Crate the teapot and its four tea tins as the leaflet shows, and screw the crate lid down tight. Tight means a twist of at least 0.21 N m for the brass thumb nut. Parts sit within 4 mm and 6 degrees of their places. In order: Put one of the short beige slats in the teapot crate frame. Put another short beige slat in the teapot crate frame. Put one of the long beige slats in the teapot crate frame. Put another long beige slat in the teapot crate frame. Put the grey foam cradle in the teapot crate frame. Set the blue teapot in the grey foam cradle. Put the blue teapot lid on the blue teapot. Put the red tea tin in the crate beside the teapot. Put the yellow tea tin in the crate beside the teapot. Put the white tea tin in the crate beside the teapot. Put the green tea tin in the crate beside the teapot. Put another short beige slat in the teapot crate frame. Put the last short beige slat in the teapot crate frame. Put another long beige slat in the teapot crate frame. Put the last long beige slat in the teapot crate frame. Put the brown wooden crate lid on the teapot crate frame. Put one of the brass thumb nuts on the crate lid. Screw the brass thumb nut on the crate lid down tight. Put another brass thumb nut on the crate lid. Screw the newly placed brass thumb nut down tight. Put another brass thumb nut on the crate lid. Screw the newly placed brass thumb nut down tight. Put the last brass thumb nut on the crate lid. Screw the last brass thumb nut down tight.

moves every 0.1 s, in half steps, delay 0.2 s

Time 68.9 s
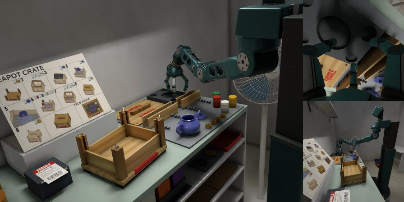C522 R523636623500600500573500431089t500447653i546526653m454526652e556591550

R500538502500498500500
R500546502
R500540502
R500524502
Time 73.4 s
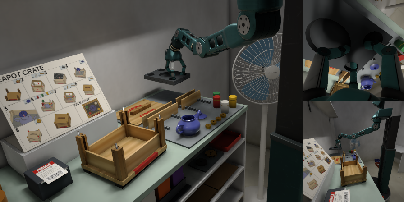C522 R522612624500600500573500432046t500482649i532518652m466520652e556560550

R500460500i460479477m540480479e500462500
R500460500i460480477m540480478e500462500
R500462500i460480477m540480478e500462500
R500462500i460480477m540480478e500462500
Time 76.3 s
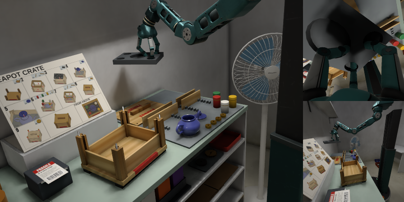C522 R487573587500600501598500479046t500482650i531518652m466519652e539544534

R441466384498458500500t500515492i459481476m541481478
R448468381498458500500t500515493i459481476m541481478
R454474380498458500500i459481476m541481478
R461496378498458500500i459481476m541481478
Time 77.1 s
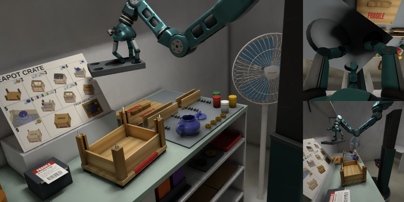C522 R467570537500600501592499538046t500482650i531518652m466519652e526553513

R494576392498462500500i459481476m541481478
R501576391498462500500i459481476m541481478
R505576392498462500500i459481476m541481478
R510578396500462502500t500514493i459481476m541481478
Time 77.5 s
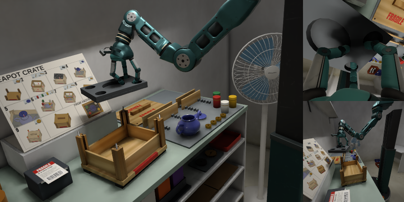C522 R465586514501600501578499562046t500482650i531518652m466519652e529563500

R514578405500464502500i459481476m541481478
R511570437498476500500i459481476m541481478
R504554472498490500500i459481476m541481478
R501532494i459481476m541481478
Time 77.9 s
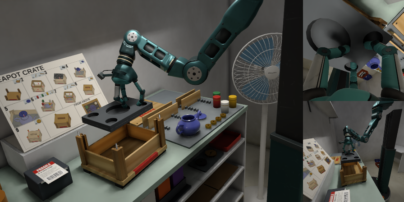C522 R467602495500600501561499579046t500482650i531518652m466519652e535571489

Ri459481476m541481478
Ri459481476m541481478
Ri459481476m541482478
Ri459481476m541482478
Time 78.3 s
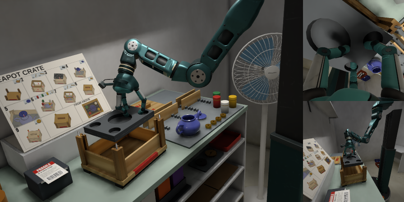C522 R468606494500600500560500580046t500482650i531518652m466519652e537572489

Rt500514494i458482476m541482478
R500504502i458482476m541482478
R497512505502500500500i458482476m541482478
R497522505i458482476m541482478
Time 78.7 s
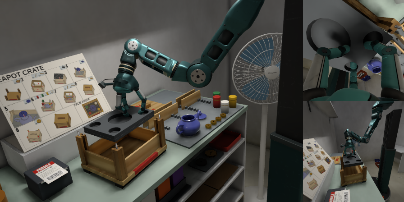C522 R467607494500600500560500580046t500481650i531518652m466519652e537572489

R498528501i458482476m541482478
R500524500i458482476m541482478
R502512500i458482476m541482478
R502504500i458482476m541482478
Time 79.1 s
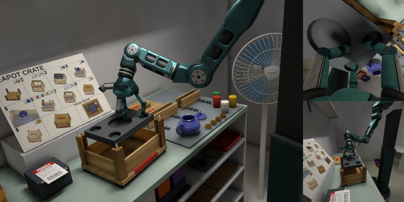C522 R467611495500600501560499580046t500481651i531518652m466519652e537573488

Ri458482476m541482478
Ri458482476m541482478
R500510500i458482476m541482478
R500530498500502502500i458482476m541482478
R500546498t500513494i458482476m541482478
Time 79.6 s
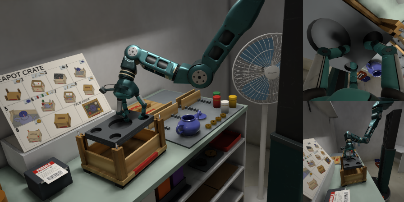C522 R467612495500600501560499580046t500481651i531518652m466519652e538573488

R500552500i458482476m541482478
R500550500500500502500i458482476m541482478
R500544500i458482476m541482478
R500540500i458482476m541482478
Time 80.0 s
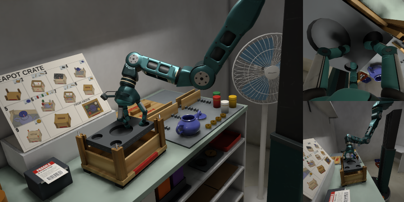C522 R467623495499600501561500579046t500481651i531518652m466519652e540575487

R500540500i458482476m541482478
R500540500i458482476m541482478
R500540500i458482476m541482478
R500540500i458482476m541482478
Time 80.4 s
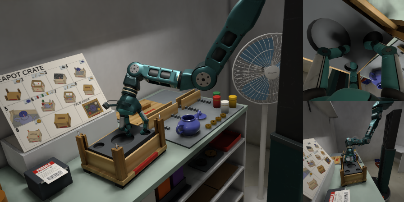C522 R467630495499600501561500579046t500481651i531518652m466519652e541575487

R500538500i458482476m541482478
R500528500i458482476m541482478
Ri458482475m541482477
Ri458482475m541482478
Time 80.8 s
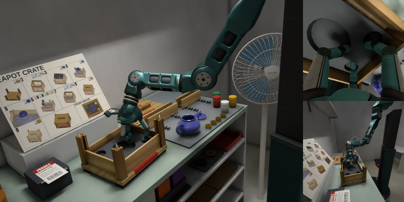C522 R467639495499600501561500579046t500481651i531518652m466519652e541575487

Ri458482475m541482478
Ri458482475m541482478
Rt500506497i476490491m523490492
Rt500499500i499500500m501500500
Ri501500500m499500500
Rt500499500i501500500m499500500
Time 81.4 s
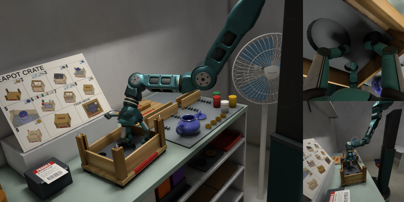C522 R467639495499600501561500579050t500480651i534519652m464520652e541575487

Rt500498500i501500500m499500500
Rt500497500i501501500m498501500
Rt500486501i507504500m493504500
Rt500477501i513508499m486508500
Rt500477501i513508500m482511500
Rt500485501i507504500m483510500
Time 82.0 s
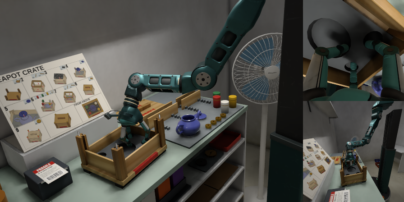C522 R467639495499600501561500579061t500471652i538522652m462522652e541575487

Ri501500500m487508499
Ri497498500
Rt500499500i496498500m497502500
Rm505497501
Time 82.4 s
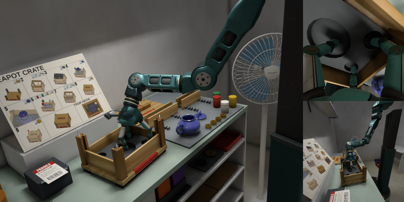C522 R467639495499600501561500579095t500452653i546527652m443533652e541575487

Rm512493501
Rm512493501
Rm512493501
Rt500508499i488493499m510494501
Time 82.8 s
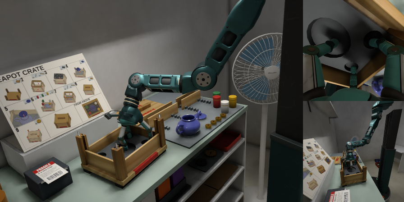C522 R467639495499600501561500579088t500451653i543525652m450529652e541575487

Rt500520496i475485494m523487497
Rt500498500i501501500m504498500
Ri510506501
Ri514508502m494503501
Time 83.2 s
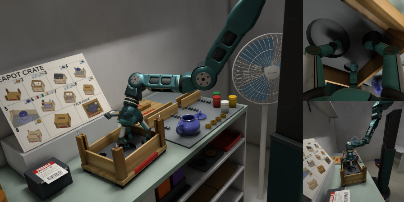C522 R467639495499600501561500579066t500459652i534520651m462522652e541575487

Ri507504500m495503500
Ri501501500m495503500
hold
Rm496502501
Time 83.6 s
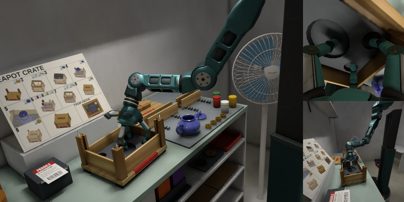C522 R467639495499600501561500579083t500451653i544525652m457525652e541575487

hold
R500494500
R500482500
R500470500m501500500
R500464500m502499500
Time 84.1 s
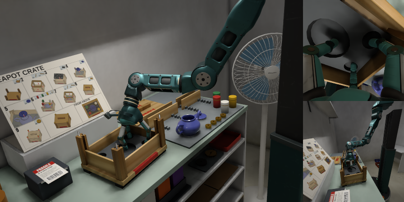C522 R467638495499600501561500579084t500451653i543525652m455526653e541575487

R500470500
Rm502499500
hold
hold
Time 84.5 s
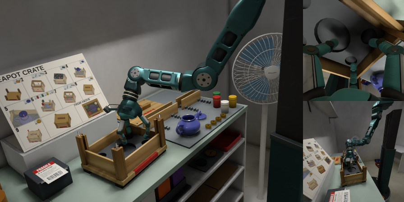C522 R467632495499600501561500579083t500451653i543525652m456525653e541575487

R500472502t500494500i505503500m495503500
R500440502t500488500i509505500m490506500
R501414502500502500500t500484500i514508500m486508500
R507402506
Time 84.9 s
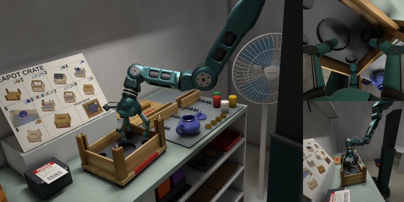C522 R467626495499600501561500579092t500445653i547527652m453527653e541575487

R527412527498508500500
R548436548499516498500m498501499
R571470564499522498500
R582498570500524498500
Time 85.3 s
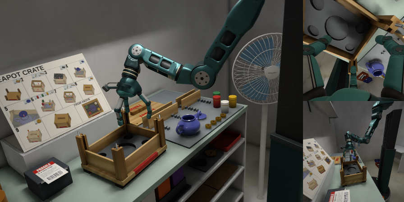C522 R472609500498600500566501575116t500434653i557533652m443533653e542575490

R589520566500526498500
R591530560500526498500
R593534552500526498500
R594534546500526498500
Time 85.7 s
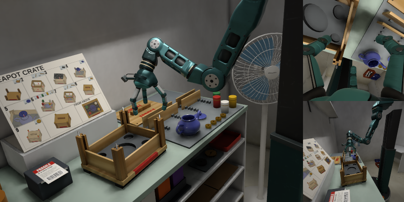C522 R490611514499600500578501562116t500434653i557533652m443533652e555580491

R598534539500528498500
R601534532500530498500
R604536522500530498500
R599536515500528498500
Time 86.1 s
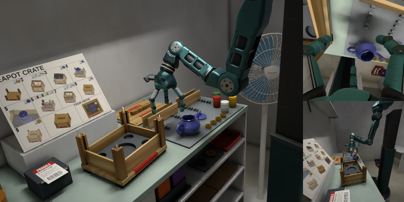C522 R511618522499600500589501545116t500434653i557533652m443533652e570585486

R572538509500520498500
R542536504500512498500
R516524502
R504510501
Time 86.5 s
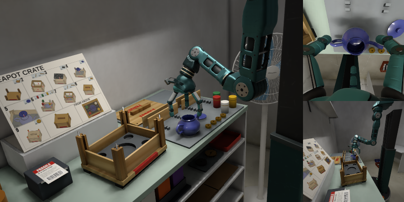C522 R527626524500600500595500530116t500434653i557533652m443533652e579586477

hold
hold
R500518500500502500500
R500536500
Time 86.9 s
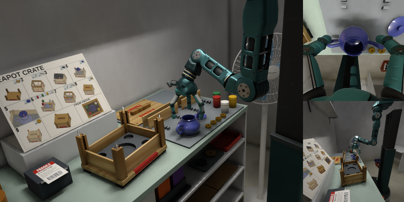C522 R527627524500600500595500530116t500434653i557533652m443533652e580586477

R500552498
R500558500
R500554500
R502540500
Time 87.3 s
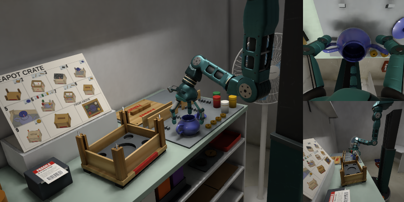C522 R527637524500600500596500529116t500434653i557533652m443533652e581586475

R502522500
R500508500
R498500500500502500500
hold
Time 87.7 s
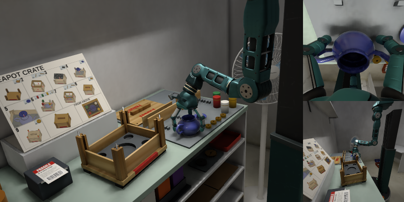C522 R527642524500600500596500529116t500434653i557533652m443533652e581586475

R500500500
Rt500504500i497499500m503498500
Rt500510500i493496500m508495500
Rt500513500i489494500m511494500
Rt500509500i489494500m511494500
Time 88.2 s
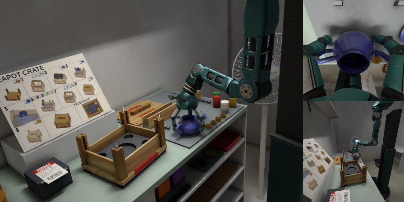C522 R527642524500600500596500528109t500438653i555532652m446531652e581586475

Ri491495500m505497500
Rt500498500m507496500
Rt500511500i478487497m523487497
Rt500525496i463479490m537479490
Rt500529495i460476487m540476487
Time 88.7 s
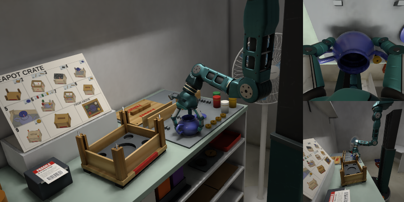C522 R527642524500600500596500528093t500444653i548528652m453527652e581586475

hold
R500496500
R500480500m540476486
R496458501
R477440501
R453428497500498500500
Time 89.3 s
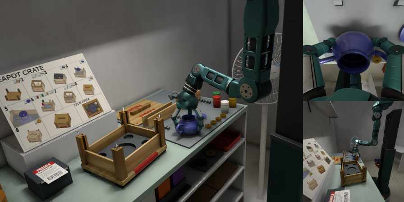C522 R527640524500600500596500528092t500445653i547527652m453527652e581586475

R426426493500496500500
R409428487500496500500
R401428477500496500500
R400428471500496502500
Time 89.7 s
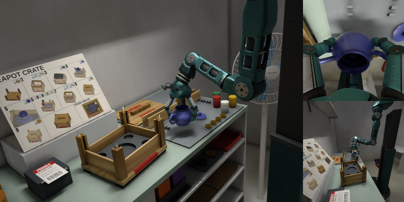C522 R516625523500600500595500530092t500445653i547527652m453527652e573586483

R404430461500496502500
R408432456500496502500i461476487m540476486
R408438446500496500500i461476487m540476486
R407452439500496500500i461476487m540476486
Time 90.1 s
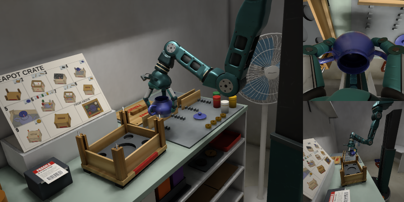C522 R493609515500600500594500533092t500445653i547527652m453527652e558582489

R410486430i461476487m539475486
R413520424500496502500i461476487m539475486
R422550422i461476487m539475486
R432564423500496502500i461476487m539475486
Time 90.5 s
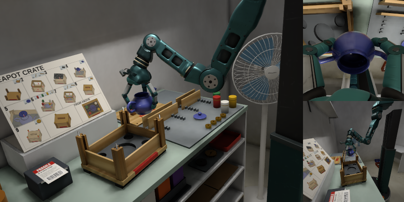C522 R476605503501600500594499535092t500445653i547527652m453527652e545577487

R441572425i461476487m539475486
R450570431500498502500i461476487m539475486
R468562453i461476487m539475486
R487548478i461476487m539475486
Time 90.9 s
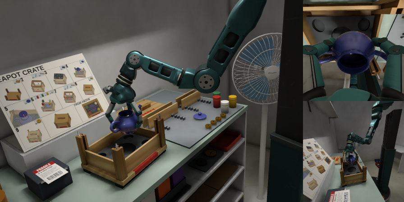C522 R461618487501600500593499537092t500445653i547527652m453527652e540575481

R497526495i461476487m539475486
Ri461476487m539475486
R501500502i461476487m539475486
R501500502500498502500i461476487m539475486
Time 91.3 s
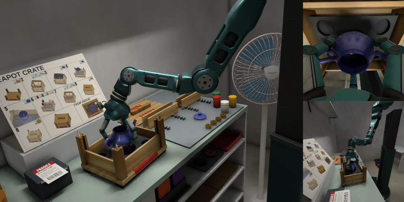C522 R458627482501600500593499538092t500445653i547527652m453527652e539575480

Ri461476487m539475486
Ri461476487m539475486
R502498500i461475487m539474486
R504504499500498500500i461475487m539474486
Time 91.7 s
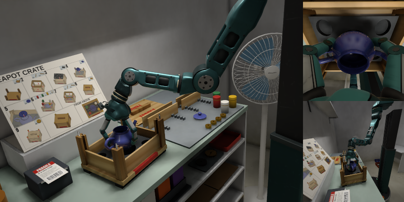C522 R458627482500600500592500538092t500445653i547527652m453527652e540575480

R504510499498496500500i461475487m539474486
R502516499i461475487m539474486
R500520500i461475487m539474486
R500522500i462475487m539474486
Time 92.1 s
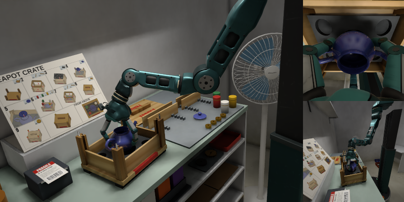C522 R459629482500600499592500540092t500445653i547527652m453527652e540575480

R501520502i462475487m539474486
R501510502i462475487m539474486
R502502500i462475487m538474486
Ri462475487m538474486
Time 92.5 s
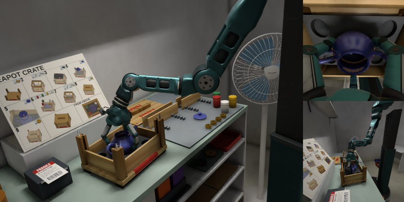C522 R459634482500600499592500540092t500445653i547527652m453527652e540575480

Ri462475487m538474486
R500500500t500520497i470481492m530479492
Rt500507499i490493499m511493499
Rt500499500i501500500m499500500
Rt500499500
Rt500499500i501501500m499501500
Rt500498500i501501500m499501500
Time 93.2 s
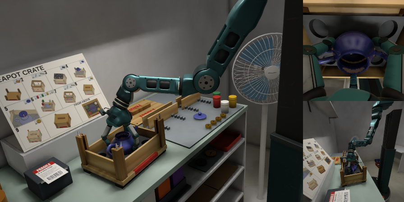C522 R459634482500600499592500540097t500443652i549528652m451528652e540575480

Rt500495500i504503500m495503500
Rt500492500i507504500m492505500
Rt500494500i506503500m494503500
Rt500497500
hold
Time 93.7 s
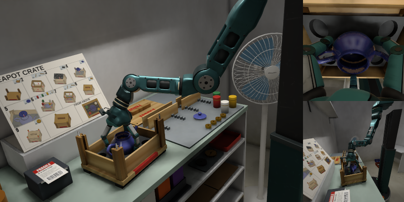C522 R459634482500600499592500540112t500435652i556532652m444532652e540575480

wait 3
R500482500
R500464500
R500450500
R500446500
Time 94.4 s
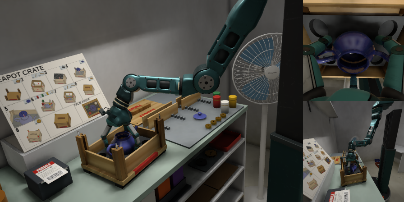C522 R459631482500600499592500540112t500435652i556532652m444532652e540575480

R500446500
R500454500500500498500
R500472500
hold
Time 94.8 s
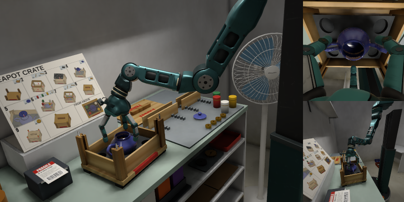C522 R459620482500600499592500540113t500435652i556532652m444532652e539575480

hold
hold
R506484518500504500500t500508500i495497500m505497500
R513468540500510500500t500514500i490494500m510494500
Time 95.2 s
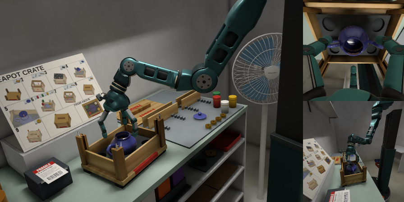C522 R459618482501600499592499540112t500436652i556532652m444532652e538574480

R526460572500516500500i489494500m511494500
R539458595500524500500i489494500m511494500
R551456608500528500500i489494500m511494500
R557458610500528498500t500502500i490494500m510494500
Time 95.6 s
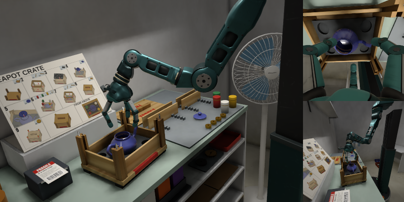C522 R464610496500600499596500529087t500449653i545526652m455526652e541575485

R565466608500528498500t500506500i490494500m510494500
R570478605502530499500t500511500i490494500m510494500
R578504598502530499500t500512500i490494500m510494500
R581526593500530498500t500512500i490494500m510494500
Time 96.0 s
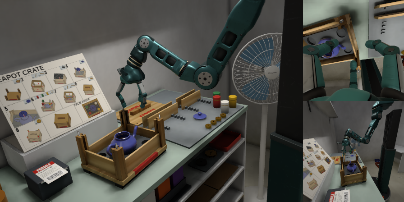C522 R477603519500600499600500508064t500455653i533519652m467519652e546576493

R586542588500530500500t500512500i490494500m510494500
R590546582502532500500t500512500i496498500m504497500
R594548573502532499500t500512500i496497500m505497500
R597548568500530498500t500503499i495497498m505497498
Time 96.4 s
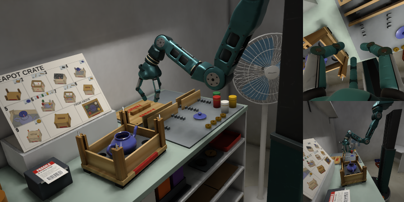C522 R495611537500600499599500486037t500470653i522513652m478513653e558580495

R602548563500530498500t500511495i482489492m518490492
R606548555502532500500t500502499i498499499m502499499
R610550548502534500500t500511496i491495495m510494495
R612548540502534499500t500496503i508505504m492505504
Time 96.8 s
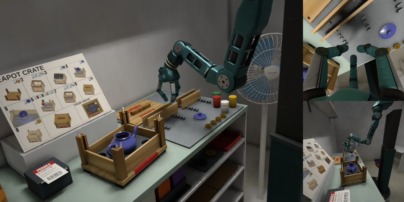C522 R517621551500600499593500464013t500481650i511506648m489506648e569583493

R614548533500534498500t500499501i500500501m500500501
R607548525500532498500t500495503i507504504m492505504
R577546514500522498500
R542540506502512499500
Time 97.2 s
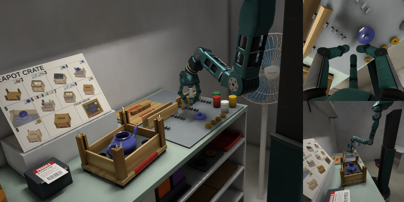C522 R542632558499600499580500440022t500479652i516509651m484509651e577585487

R516526502
hold
hold
hold
